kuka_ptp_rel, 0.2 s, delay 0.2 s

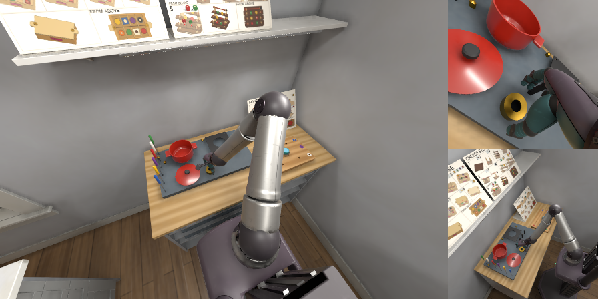R joints 32 51 32 118 29 -22 -54, 525 0 72, 0 0 -100, 100 10 0, 82, tips 15 -2 124, 24 95 125, 6 95 125, -10 40 66, -22 39 59. Torso joints 810. Base. Camera 14 122 832, 60 -26 -76, -39 -92 0

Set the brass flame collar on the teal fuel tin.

PTP_REL {A1 0.17, A2 2.16, A3 -0.08, A4 -0.67, A5 -1.47, A6 -1.16, A7 0.27}
GRIP(63.4)
SET_thumb({thumb_x -0.9, thumb_y 4.7, thumb_z 0.0})
SET_index({index_x 0.0, index_y -3.8, index_z 0.0})
SET_middle({middle_x 0.0, middle_y -4.7, middle_z 0.0})
